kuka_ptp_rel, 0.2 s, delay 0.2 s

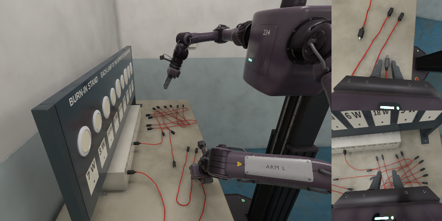R joints 50 86 -54 120 -67 -17 119, 463 -368 260, 41 -1 -91, 0 -100 0, 30. L joints 6 48 -43 101 -51 -16 17, 337 112 19, 5 -54 -84, -100 -10 0, 26. Torso joints 849. Base. Camera 495 669 596, -3 -90 -43, -100 3 -1

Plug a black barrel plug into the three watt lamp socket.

L: PTP_REL {A1 0.07, A2 -0.06, A3 -0.02, A4 0.00, A5 -0.12, A6 -0.05, A7 0.13}
L: GRIP(0.0)
